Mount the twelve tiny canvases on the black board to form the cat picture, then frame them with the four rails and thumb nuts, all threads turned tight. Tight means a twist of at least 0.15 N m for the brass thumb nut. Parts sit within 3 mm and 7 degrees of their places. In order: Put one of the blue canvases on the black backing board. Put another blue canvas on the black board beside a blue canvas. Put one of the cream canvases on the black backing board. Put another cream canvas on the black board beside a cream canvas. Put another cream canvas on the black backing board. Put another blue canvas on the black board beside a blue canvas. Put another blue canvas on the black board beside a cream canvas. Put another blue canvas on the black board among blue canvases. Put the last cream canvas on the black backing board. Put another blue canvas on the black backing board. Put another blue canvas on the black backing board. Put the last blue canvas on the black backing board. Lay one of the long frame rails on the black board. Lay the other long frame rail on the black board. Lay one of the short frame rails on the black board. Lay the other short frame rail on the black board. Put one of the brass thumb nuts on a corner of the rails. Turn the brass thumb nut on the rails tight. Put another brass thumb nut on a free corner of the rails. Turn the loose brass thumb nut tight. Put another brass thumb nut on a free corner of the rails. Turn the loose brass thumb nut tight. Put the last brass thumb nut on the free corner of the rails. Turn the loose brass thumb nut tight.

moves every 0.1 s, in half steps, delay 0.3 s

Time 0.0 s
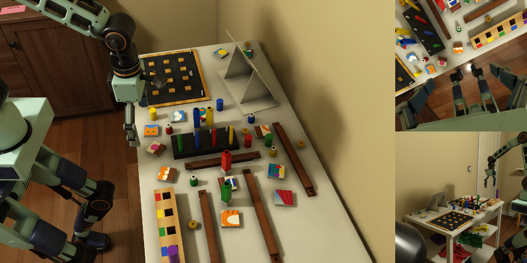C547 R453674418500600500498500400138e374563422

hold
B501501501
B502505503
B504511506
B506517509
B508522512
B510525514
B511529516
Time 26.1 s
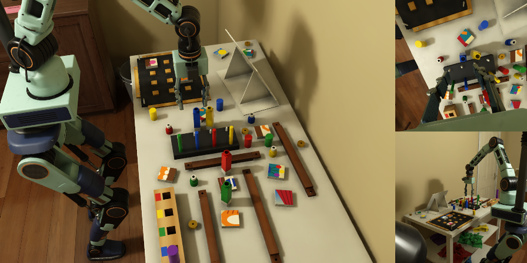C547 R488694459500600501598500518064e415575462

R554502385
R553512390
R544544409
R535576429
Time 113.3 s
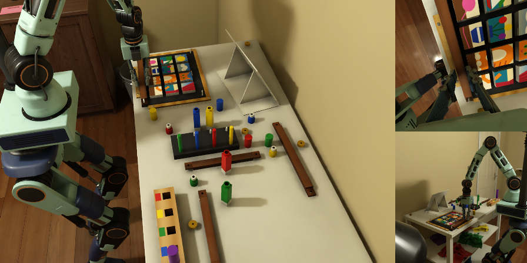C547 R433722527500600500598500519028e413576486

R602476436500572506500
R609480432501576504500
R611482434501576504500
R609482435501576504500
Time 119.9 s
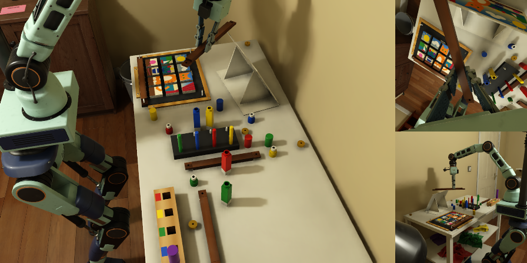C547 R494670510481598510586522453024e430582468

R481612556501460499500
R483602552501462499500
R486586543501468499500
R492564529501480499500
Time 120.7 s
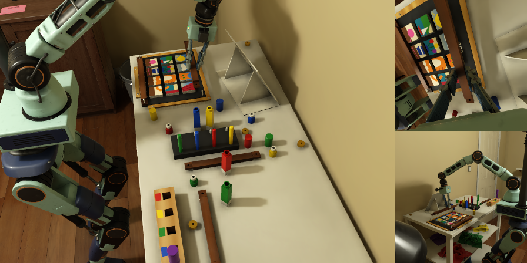C547 R485711534477597496596523516024e442602485

hold
R500500500
R508500503
R518504508
R522508509
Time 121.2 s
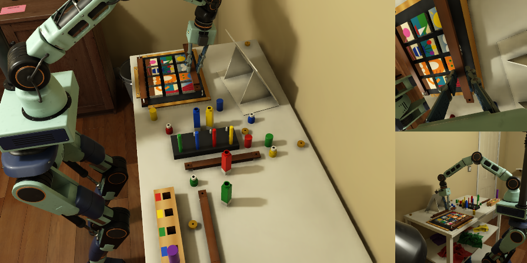C547 R484715535478597496596523518024e443604486

R520510509
R511510506501500499500
R503508503
R501508501
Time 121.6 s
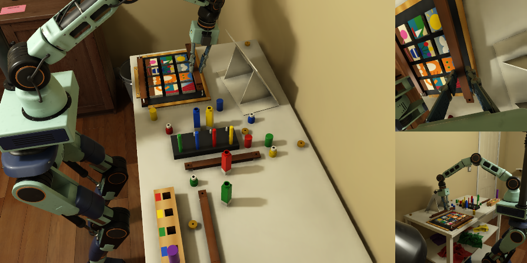C547 R488715536477597496596523518024e445607487

R500510500
R500510500
R500508500
hold
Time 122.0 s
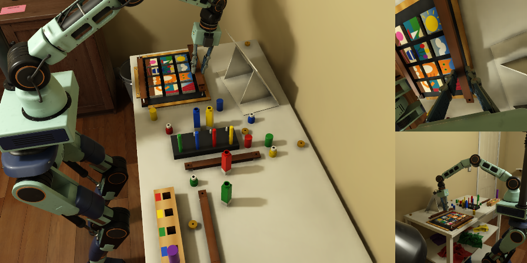C547 R489718537478597497596522518024e446609488

hold
hold
R500508500
R500514500
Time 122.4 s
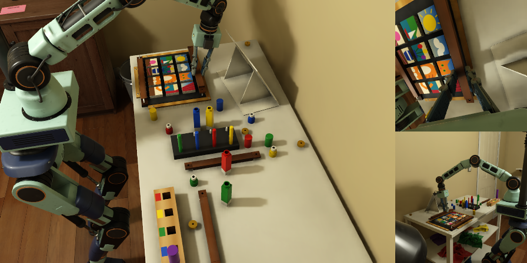C547 R489719537478597497596522518024e446610488

R500518500
R501518501
R501516501
R500510500
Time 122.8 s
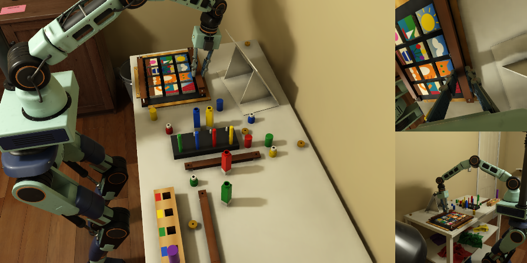C547 R489721537478597497596522518024e446611488

hold
hold
R501502499500500500510
R501502499500500500505
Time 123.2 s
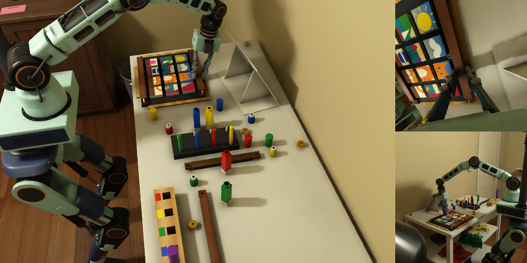C547 R489724537478598497596522518024e447613489

hold
hold
hold
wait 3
R499480501
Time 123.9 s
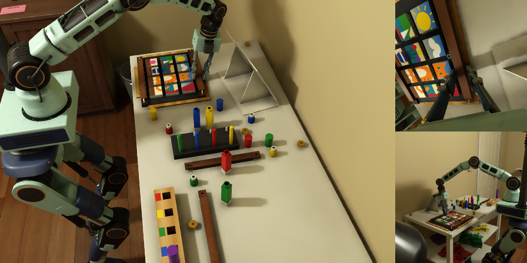C547 R489724537478598497596522518029e447613489

R499462496500502500500
R501454466500514497503
R505458432500528497500
R508458401500540494500
R509460384500548494500
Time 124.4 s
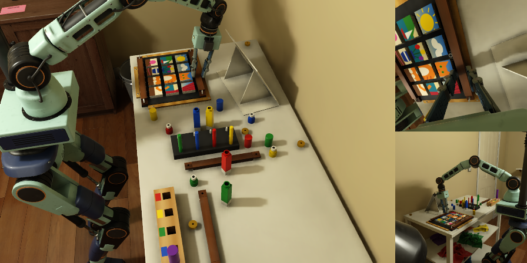C547 R489720537478598497596522517029e446610488

R506460379497552494500e461432438
R508460377497552494500e458438446
R508460377497552494500
R508462374496552496500
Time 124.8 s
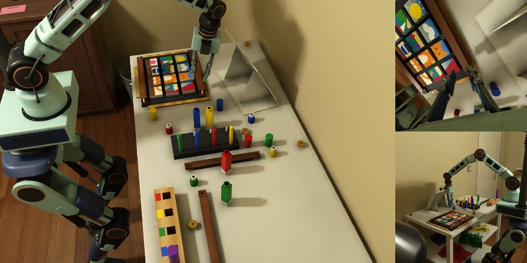C547 R491711517482598503598518490032e441595474

R508462377495550494500
R510464377495550494500
R508474374493552496500
R509488373493554496500
